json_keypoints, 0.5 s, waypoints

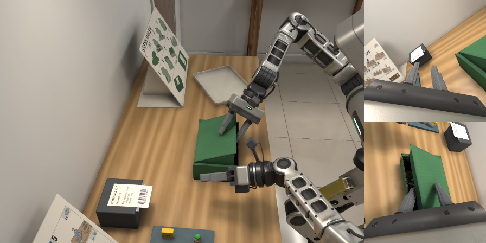R 488 -5 963, 47 46 -75, 85 -1 52, 49. L 549 198 982, 97 -5 -25, -22 -67 -71, 31. Base. Camera 523 795 1688, 11 -76 -64, -99 -12 -3
{"right": {"points": [431.8, -60.3, 1053.9, 458.2, -4.4, 945.5, 517.2, -5.1, 981.4]}, "left": {"points": [433.3, 203.7, 1012.9, 543.6, 180.8, 964.2, 554.9, 214.8, 1000.5]}, "base": [0.0, 0.0, 0.000]}

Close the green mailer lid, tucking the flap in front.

{"right": {"points": [446.3, -62.3, 1061.8, 445.7, -6.4, 949.4, 515.9, -6.8, 973.2]}, "left": {"points": [483.1, 232.8, 1004.3, 593.5, 211.6, 955.1, 605.7, 231.0, 1000.6]}}
